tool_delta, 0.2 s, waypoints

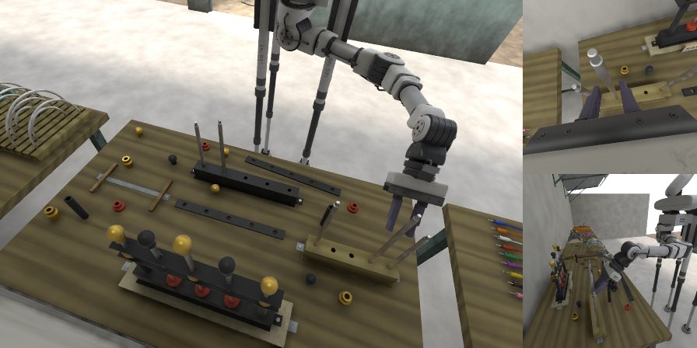R 342 514 266, -21 71 -67, -95 -1 30, 33. Base. Camera 1556, 4 78 62, 100 -5 0

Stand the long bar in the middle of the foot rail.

R497500522500500500500 B500500500
